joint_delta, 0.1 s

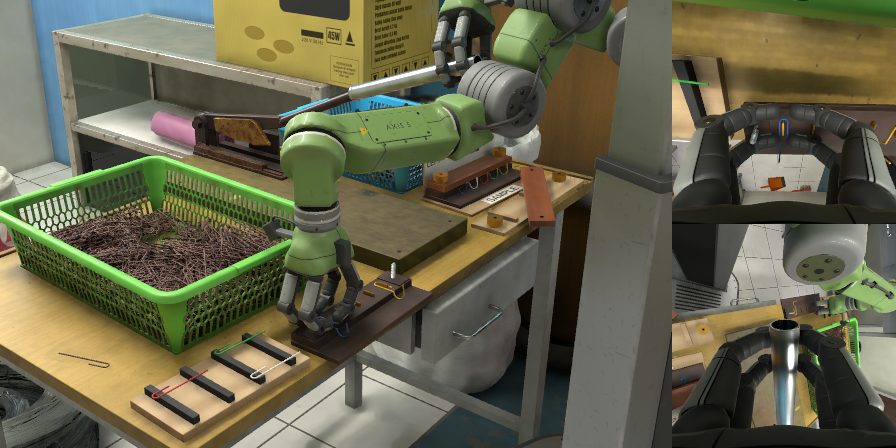R joints -42 -30 84 72 152 164 68, 225 144 280, -45 45 -77, -11 83 55, 0, tips 19 -6 146, 18 2 145, -18 4 145, -18 -4 145. L joints 91 -45 69 69 37 -116 59, 69 485 17, -2 -2 -100, 37 -93 1, 7, tips 18 12 130, 18 -10 130, -18 -11 130, -18 11 130. Torso joints 728. Base. Camera -819 983 621, 79 -46 -41, -51 -86 -1

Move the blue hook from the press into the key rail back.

R498503503497498502502500t500534477i500460467m500459466r500542466 L500501499499500500500503t500501500i500498501m500498501r500502501 B500500500
